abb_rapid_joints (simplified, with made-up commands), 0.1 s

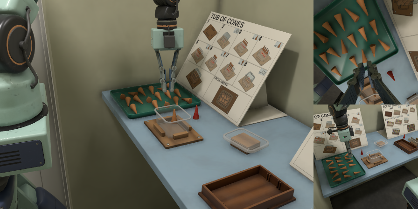R joints -57 46 -33 91 21 55 120, 472 280 79, -2 -13 -99, 98 -19 1, 10. Torso joints 346. Camera 128 -667 476, 28 86 -42, 95 -31 0
MoveAbsJ [-57.4,46.3,-32.6,90.6,21.4,55.0,119.9], v10, fine, tool0;
g_MoveTo 10.0;
Set_torso [345.8];

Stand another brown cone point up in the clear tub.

MoveAbsJ [-57.2,48.4,-32.3,88.4,21.9,55.9,121.4], v100, fine, tool0;
